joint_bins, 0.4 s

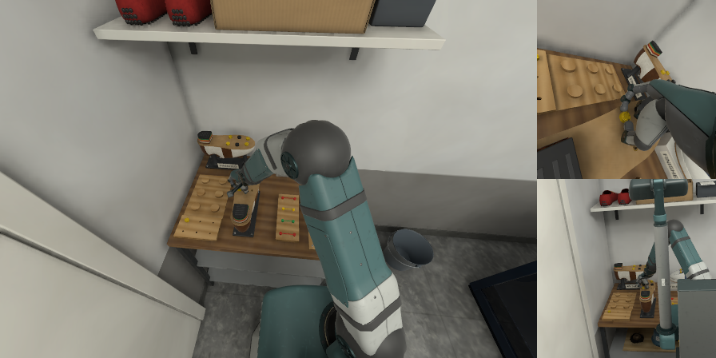R joints -35 35 110 -2 0, 520 343 127, 0 0 -100, 82 58 0, 2, tips 7 34 107, 28 57 108, 6 44 70. Torso joints 652. Base. Head 5 50. Camera 16 180 813, 64 6 -77, 9 -100 0

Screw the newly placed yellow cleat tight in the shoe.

128 128 128 128 128 0 131 128 127 127 128 127 128 128 128 128 128 128 128 128 128
